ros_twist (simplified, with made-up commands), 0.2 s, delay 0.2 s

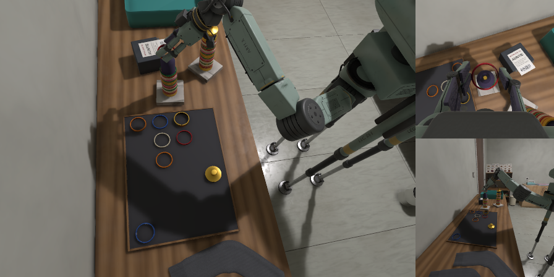R 839 -202 256, 63 -18 -76, -34 -94 -6, 59. Base. Camera 881 383 841, -17 -39 -91, -98 20 9

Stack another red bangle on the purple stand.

twist: {linear: {x: -0.002, y: 0.004, z: -0.099}, angular: {x: -0.01, y: -0.02, z: -0.02}}
gripper: {position: 0.056}
cmd_vel: {linear: {x: 0.000, y: 0.000}, angular: {z: 0.00}}
